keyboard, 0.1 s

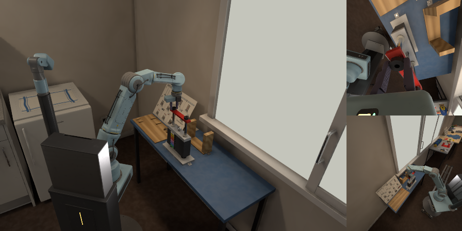R 43 778 1444, 0 100 0, 93 0 37, 28. Base. Camera 1108, 2 50 86, 100 -3 0

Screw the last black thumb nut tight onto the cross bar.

> s2 e12 x28
